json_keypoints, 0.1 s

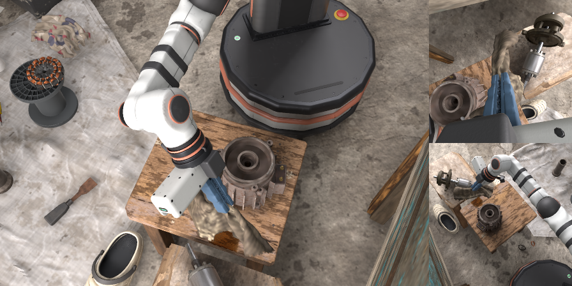R 587 -406 588, 51 30 -80, 68 -71 17, 3. Camera 857 -475 1314, -47 10 -88, 26 97 -3
{"arm": {"points": [525.3, -442.1, 684.5, 579.0, -397.8, 586.0, 594.6, -414.2, 589.9]}}

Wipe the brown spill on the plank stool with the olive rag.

{"arm": {"points": [525.3, -442.5, 669.4, 579.8, -399.1, 571.2, 593.7, -413.6, 574.6]}}
